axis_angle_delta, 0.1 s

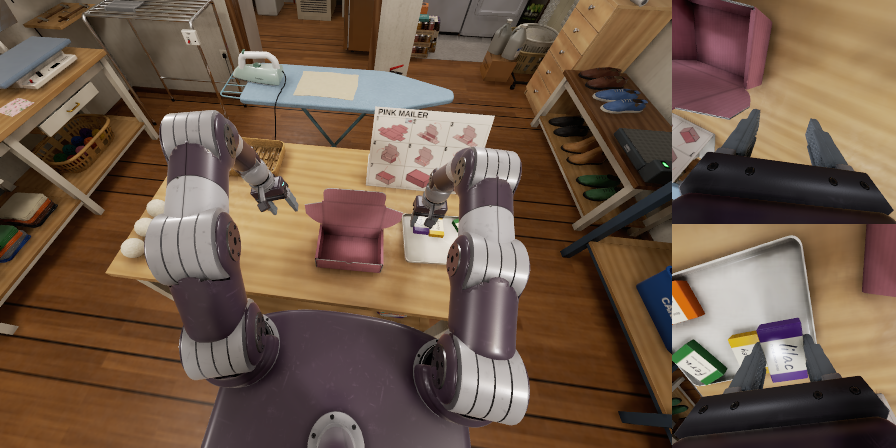R 549 -220 68, 1 0 -100, 0 100 0, 51. L 491 241 153, 6 -29 -95, -11 95 -30, 65. Base. Camera 14 10 845, 53 7 -84, 13 -99 0

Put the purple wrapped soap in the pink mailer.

right position: -5.3 -0.3 2.5; rotation: 0.05 1.00 -0.08 0.4; gripper: 4.5
left position: 0.0 0.0 0.0
base: 0.0 0.0 0.0
